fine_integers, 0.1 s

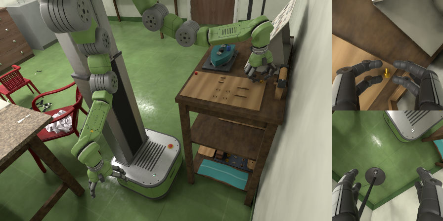R 175 -429 689, 0 0 -100, 60 80 0, 126, tips 18 -74 147, 18 74 147, -18 74 147, -18 -74 147. L 653 244 882, 15 9 -98, 83 52 17, 20, tips 19 18 131, 18 -18 131, -18 -18 131, -18 18 131. Base. Camera 692 -651 1483, -42 61 -67, 88 45 -14
17545,-42918,68924,-10000,-29769,-10,12610,1842,-7386,14666,1842,7369,14672,-1842,7368,14672,-1842,-7369,14672,65268,24444,88195,14753,26692,2335,2021,1853,1814,13059,1842,-1807,13057,-1842,-1808,13076,-1842,1811,13090,0,0,0

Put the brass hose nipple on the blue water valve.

17560,-42917,68918,-10000,-29767,7,12610,1842,-7381,14668,1842,7362,14674,-1842,7362,14674,-1842,-7362,14674,65296,24491,87211,14752,26671,2362,2006,1854,1767,13127,1842,-1776,13034,-1842,-1826,13098,-1842,1850,13087,-18,4,0
